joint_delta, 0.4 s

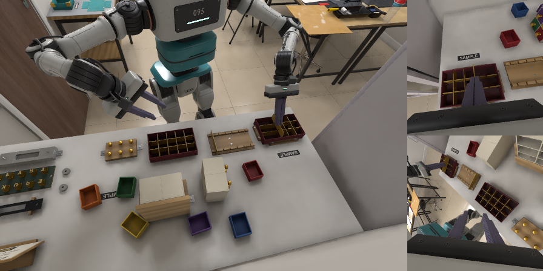R joints 74 77 -58 99 -57 96 22, 399 -308 222, -5 57 -82, 8 -82 -57, 44. L joints 63 44 -69 104 52 -70 -142, 583 161 68, 51 -18 -84, -33 -94 0, 1. Torso joints 385. Base. Camera 852 -424 744, -46 32 -83, 52 85 5

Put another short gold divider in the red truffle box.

L489498494494489512501499 B500500500
